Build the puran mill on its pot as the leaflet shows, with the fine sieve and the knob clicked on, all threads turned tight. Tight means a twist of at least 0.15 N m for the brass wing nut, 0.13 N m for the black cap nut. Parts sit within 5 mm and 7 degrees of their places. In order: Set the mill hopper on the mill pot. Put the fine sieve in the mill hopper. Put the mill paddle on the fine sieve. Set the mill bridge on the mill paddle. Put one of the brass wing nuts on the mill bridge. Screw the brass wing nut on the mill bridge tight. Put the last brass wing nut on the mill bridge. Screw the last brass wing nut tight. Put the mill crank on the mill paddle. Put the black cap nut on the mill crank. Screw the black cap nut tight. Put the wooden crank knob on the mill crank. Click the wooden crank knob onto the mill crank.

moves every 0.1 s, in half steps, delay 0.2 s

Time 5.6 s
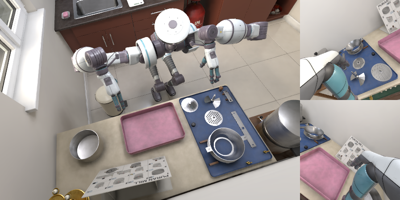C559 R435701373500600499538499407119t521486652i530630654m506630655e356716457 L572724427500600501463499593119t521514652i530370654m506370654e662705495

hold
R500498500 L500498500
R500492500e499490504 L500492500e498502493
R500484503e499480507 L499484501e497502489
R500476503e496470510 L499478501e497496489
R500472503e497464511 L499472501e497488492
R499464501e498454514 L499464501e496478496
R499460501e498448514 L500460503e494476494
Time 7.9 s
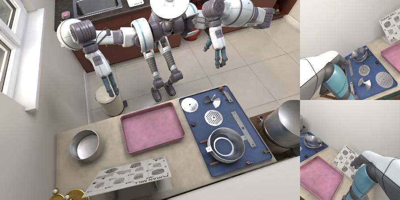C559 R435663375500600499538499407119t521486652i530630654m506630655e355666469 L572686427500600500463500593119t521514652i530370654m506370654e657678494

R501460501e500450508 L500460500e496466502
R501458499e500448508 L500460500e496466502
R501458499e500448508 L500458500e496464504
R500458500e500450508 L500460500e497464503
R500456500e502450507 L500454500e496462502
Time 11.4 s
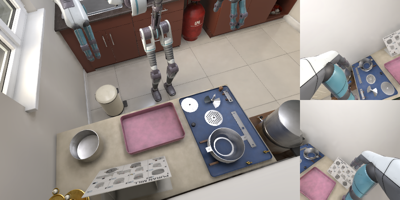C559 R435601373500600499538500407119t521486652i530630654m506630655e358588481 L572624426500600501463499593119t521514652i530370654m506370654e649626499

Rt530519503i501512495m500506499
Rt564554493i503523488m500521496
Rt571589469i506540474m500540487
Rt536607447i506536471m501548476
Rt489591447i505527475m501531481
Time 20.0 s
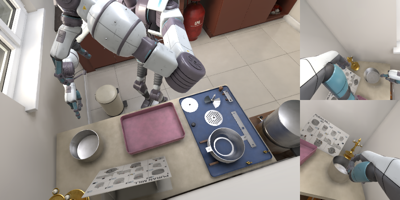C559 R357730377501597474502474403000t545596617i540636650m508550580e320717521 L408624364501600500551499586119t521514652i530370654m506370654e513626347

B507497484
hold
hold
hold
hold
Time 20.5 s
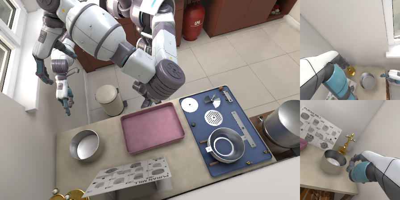C559 R347730382499597474497474403000t545596617i540636650m508550580e318717526 L398624365501600500556499583119t521514652i530370654m506370654e502626343

hold
hold
R499500499
hold
hold
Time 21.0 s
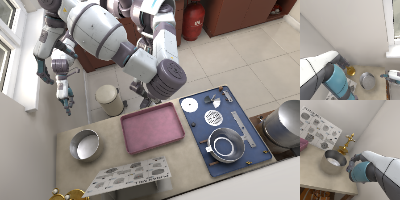C559 R348729382499597474497474403000t545596617i540636650m508550580e319717526 L398624366500600500556500583119t521514652i530370654m506370654e502626343

hold
hold
hold
hold
L500502500
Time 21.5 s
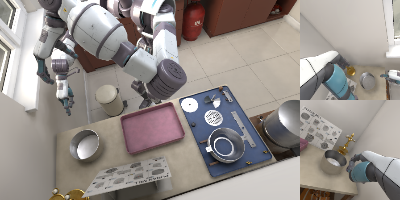C559 R348729382499597474497474403000t545596617i540636650m508550580e319717526 L398624366500600500556500583119t521514652i530370654m506370654e502626343

L500506500503502500500
L499508501
L499508501504504501500
L496510502506504500500e497518497
L497512500507504501500e494524497
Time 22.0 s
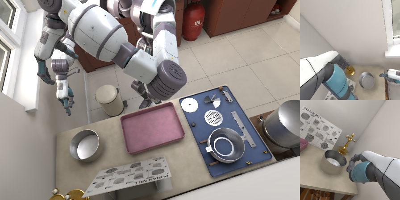C559 R348729382499597474497474403000t545596617i540636650m508550580e319717526 L398625366500600502557498582119t521514652i530370654m506370654e502627343

L499514501507504501500e497526497
L499518501507506501500e500526497
L497516503508506500500e500526497
L497522503510506501500e500532497
L497520503511506503500e501534499
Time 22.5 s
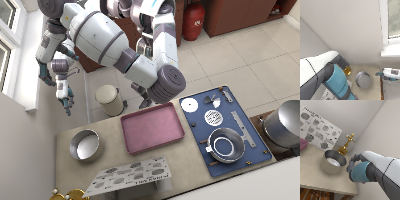C559 R348729382499597474497474403000t545596617i540636650m508550580e318717526 L397629367500600509561493579119t521514652i530370654m506370654e502634342

L497524500511508503500e501540499
L497522500511508503500e501538499
L499524501513508501500e501542499
L500528503514508502500e501546499
L500526503514508505500e501548501
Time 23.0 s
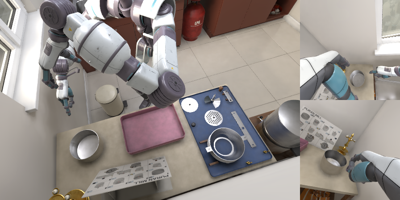C559 R348729382499597474497474403000t545596617i540636650m508550580e319717526 L397635367499598518566487574119t521514652i530370654m506370654e502643342

L500530503516508504500e504550501
L501526501516508504500e504548504
L501530501516508504500e506554506
L501532501517508505500e509556505
L503532500517510505500e510558507
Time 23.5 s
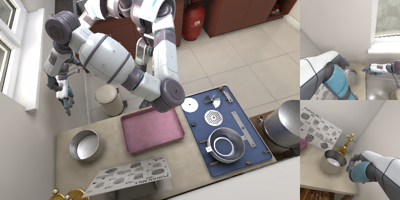C559 R348729382499597474497474403000t545596617i540636650m508550580e319717526 L397641369497595531571480567119t521514652i530370654m506370654e503656342

L504534498519508507500e512562508
L506532500517508508500e512562511
L508534500519508507500e514564514
L510532498520508508500e515564517
L510534498520506508500e517564519
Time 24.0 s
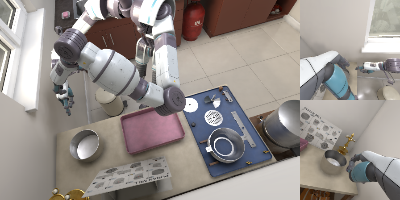C559 R348729382499597474497474403000t545596617i540636650m508550580e318717526 L398649369494589546578475558119t521514652i530370654m506370654e506671345

L511538497519506509500e519566521
L513536495520506511500e520566522
L515536493520506511500e523566525
L518538492520504511500e523566528
L518536492520504511500e526564531
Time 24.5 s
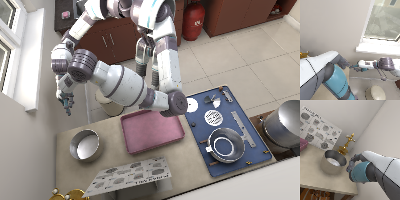C559 R348730382499597474497474403000t545596617i540636650m508550580e319717526 L401658369490579561583473549119t521514652i530370654m506370654e511688350

L521540492520502511500e529564533
L522538491520502511500e529562536
L527538489519500512500e532562539
L528538488520500514500e535562542
L532540487519498512500e536560543
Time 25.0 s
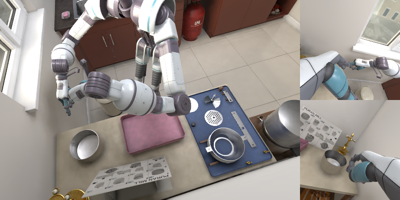C559 R348729382499597474497474404000t545596617i540636650m508550580e319717526 L406666367483566573587475543119t521514652i530370654m506370654e518704359

L532542487519498512500e536556546
L535542486519498512500e539554549
L536542485519496512500e542552551
L541542483519494512500e544548553
L543542483516492512500e544546556
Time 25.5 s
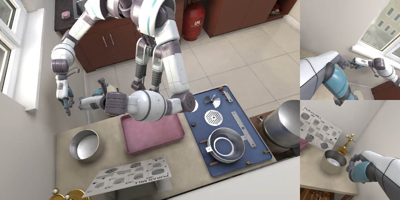C559 R348729382499597474497474403000t545596617i540636650m508550580e318717526 L415677364473549583588478542119t521514652i530370654m506370654e528718371

L546542483516492512500
L548542485516492512500
L551542485514492511500
L552544483514490511500
L555544483513488510500
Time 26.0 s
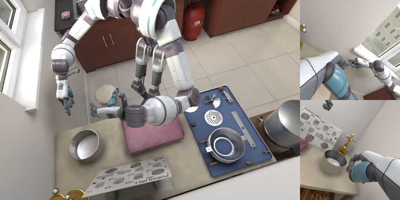C559 R348729382499597474497474404000t545596617i540636650m508550580e318717526 L426686361463536586587482545119t521514652i530370654m506370654e540729386

L556544485513488510500e552524564
L559540487510488510500e554518562
L562542487510486510500e552516564
L563542486509486508500e551514565
L565540484507484507500e550510564
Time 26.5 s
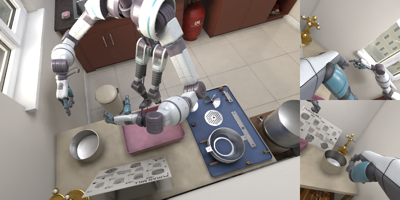C559 R348729382499597474497474404000t545596617i540636650m508550580e318717526 L440696357450523584583485554119t521514652i530370654m506370654e553735402

L566538483503484508500e547506564
L569540483499482510500e544506567
L572538480495480511500e543506568
L577540477490478510500e541504570
L580540474485476507500e537504571
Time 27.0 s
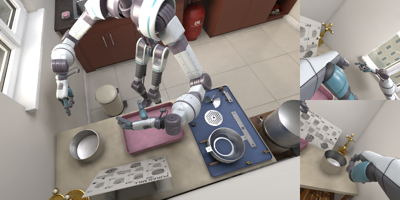C559 R348729381499597474497474404000t545596617i540636650m508550580e319717526 L456705352436518575575491566119t521514652i530370654m506370654e564737420

L586542474478474506500e533502573
L590544472475472503500e531502574
L597546471472472503500e530498576
L603546474469470498500e527496576
L608546476466470495500e526494577
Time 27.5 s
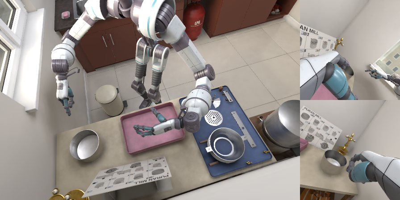C559 R348729382499597474497474403000t545596617i540636650m508550580e318717526 L478716344420526553557509582119t521514652i530370654m506370654e573738439

L611546479467470491500e526492577
L616542483467470488500e526488574
L618540486468470484500e524486573
L621538491468472481500e523484572
L622532497470474479500e521480567
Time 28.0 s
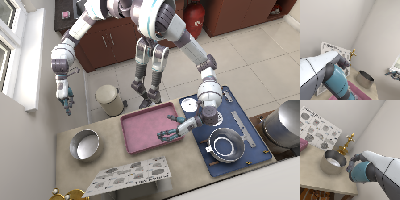C559 R348729382499597474497474403000t545596617i540636650m508550580e319717526 L509729338413546517534532588119t521514652i530370654m506370654e579736458

L622530500473474477500e521478567
L620526504474476475500e519478565
L619522509475478474500e518476562
L619516511477478472500e517474558
L616514514480480472500e517472558
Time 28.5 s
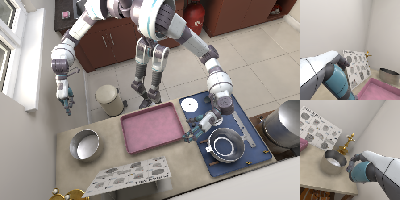C559 R348729382499597474497474404000t545596617i540636650m508550580e318717526 L537735337423562488524546585119t521514652i530370654m506370654e584730475

L612510516481482474500e515472553
L607506519482482472500e514472549
L602502520484484474500e511474549
L595498522487486473500e511474544
L591496520488486475500e509474539
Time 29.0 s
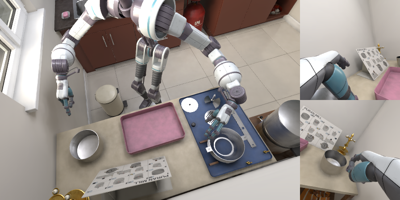C559 R348729382499597474497474403000t545596617i540636650m508550580e319717526 L566738340443574466523555580119t521514652i530370654m506370654e587724489

L584494522488486475500e508476538
L578492522488488478500e508476535
L571492521492490479500e508478530
L563490518492492482500e506480525
L557492518494492483500e505482524
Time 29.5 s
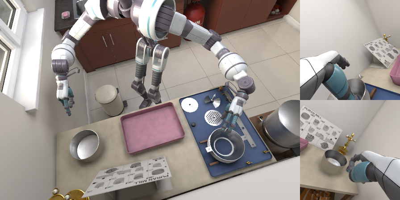C559 R348729382499597474497474404000t545596617i540636650m508550580e318717526 L590736346465581452526557577119t521514652i530370654m506370654e589718498

L548492516495494485500e505484521
L541490515495494487500e503486517
L533492512497496489500
L526496508497496492500
L517496505498498493500
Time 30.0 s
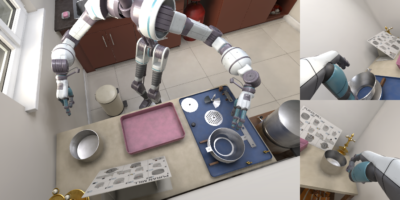C559 R348729381499597474497474404000t545596617i540636650m508550580e318717526 L601734349476582448529558576119t521514652i530370654m506370654e590714503

L510498504
L504498501
hold
hold
hold
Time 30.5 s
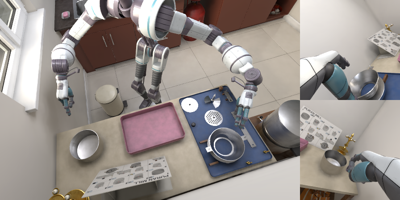C559 R348729382499597474497474403000t545596617i540636650m508550580e319717526 L603734350479582447530557576119t521514652i530370654m506370654e590713503

R500512500 L502512504t500497501i500503501m500503500
R499530499 L503524511t500494501i500507501m500507500
R497560497 L508540521t500491501i500510501m500510500e481516515
R497580497 L508548524t500489500i500510500m500511500e476520516
R497592497500502500500 L502560507500498500500t500489500i500509500m500511500e477526501
R497586497 L493562485t500489500i500510500m500511500e480532484
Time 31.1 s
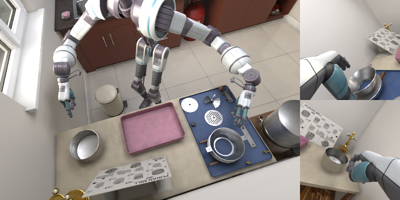C559 R347740381499597474497474403000t545596617i540636650m508550580e321720528 L605741353479582447530557576103t522504653i530381655m506380654e586716505

R498566496 L490552476t500490500i500510500m500511500e488524478
R500544497 L492534482t500489500i500510500m500511500e494516483
R499516499 L497514492t500489500i500510500m500511500e500506489
Lt500489500i500511500m500511500e500502497
L500498500t500490500i500511500m500511500
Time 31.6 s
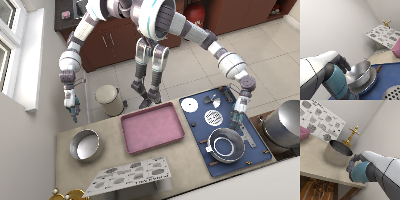C559 R347755380499597475496474403000t545596617i540636650m508550580e325725531 L603752350479582447529557577069t522487653i530397655m506398654e583722501

Lt500491500i500511500m500511500
Lt500491500i500506500m500505500
Lt500492500i500506500m500505500
L496506493t500498499i500505499
L488516483t501487497i500513497m500507498
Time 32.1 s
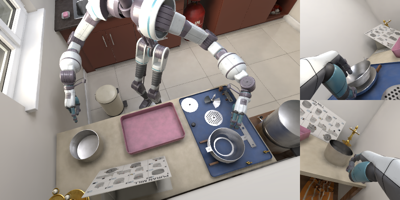C559 R347754380499597474496474403000t545596617i540636650m508550580e325725531 L603751350479582447529557577040t522472653i530412655m506412655e583722501

L478530471t499500500i500501500m500501500
L471542461500502500500t500496500i500502500m500502500
L474544461t499505501i500494501m500498501
L484540468e494516472
L491528480e497510483
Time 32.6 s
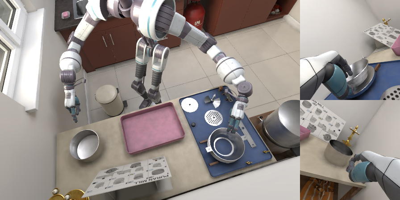C559 R347754380499597474496474403000t545596617i540636650m508550580e325725531 L598760342479582447530557576033t522469653i530416654m506415654e582727495

L496520490e497506489
L497514494
Lt500504502
R501504499 Lt500506502
hold
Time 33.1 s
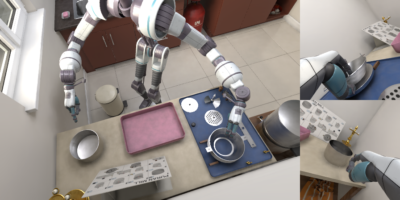C559 R347754381499597474496474403000t545596617i540636650m508550580e326725531 L597763340479582447530557576031t521465652i530414654m506414654e582728492

L499508499t500509502
Lt500505502i500501500m500502500
Lt500500501i500504500m500505500
Lt500499501
Lt500499501i500504500m500505500
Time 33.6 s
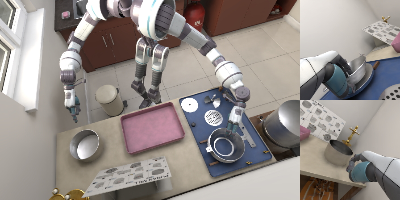C559 R347754381499597474496474403000t545596617i540636650m508550580e326725531 L597763340479582447530557576028t522463652i530415654m506416654e582728492

Lt500500501i500504500m500505500
Lt499499501i500504500m500505500
Lt499499501i500504500m500505500
Lt499498500i500504500m500505500
Lt500498500i500504500m500505500
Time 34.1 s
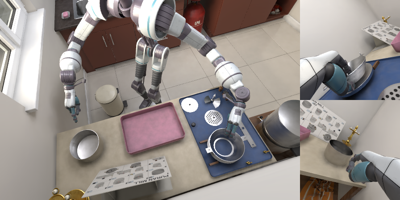C559 R347754381499597474496474403000t545596617i540636650m508550580e326725531 L597763339479582447530557576014t522457653i530422654m506425654e581728492

Lt500497500i500504500m500505500
Li500504500m500505500
Lt500497500i500504500m500505500
Lt500497500i500504500m500505500
Lt500501500i500504500m500500499
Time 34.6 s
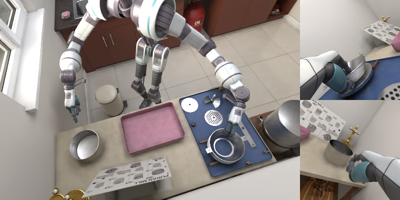C559 R347754381499597474496474403000t545596617i540636650m508550580e326725531 L597764339479582447530557576004t522454653i530428654m506432655e581728492

Li500505500
Li500505500
Li500501500
Lt501486495i500508496m500505498
Lt503473490i499516493m500509497
hold
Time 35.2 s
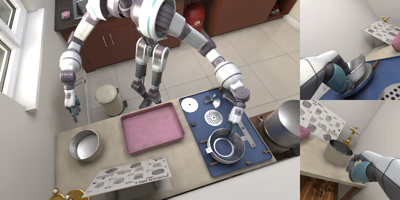C559 R347754381499597474496474403000t545596617i540636650m508550580e326725531 L597764339479582447530557576003t522455653i530433655m506431654e581728492

L500498500497500500500i500515493m501508496
L501492501490500504500t503474489i500517492
L500484503482500508500t504471487i500519491m501510495
L502478504476500510500t504470487
L500474503471500511500t504468485i500521490m500511494
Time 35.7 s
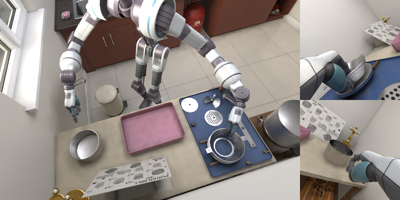C559 R347754381499597474496474403000t545596617i540636650m508550580e326725531 L597763339478579443529561574000t521452652i529434654m506433654e577732492

L500472503469500512500
L500472503469500512500i498522489
L500470503472500512500m501513493
L500468503476500510500
L500454500485500507500e488510492
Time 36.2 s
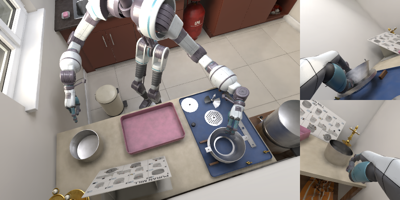C559 R347754380499597474496474403000t545596617i540636650m508550580e326725531 L597756340471561426523579556000t522451652i531433654m505432654e562744487

L500446500
L501448501
L500460503
L500478500
hold
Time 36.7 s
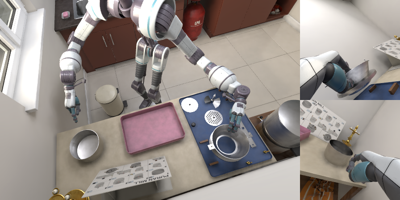C559 R347754381499597474496474403000t545596617i540636650m508550580e325725531 L597744340469554422520584550000t522451652i531433654m506432654e563744488

L500498500
hold
L500498503496500502500
hold
L499494501
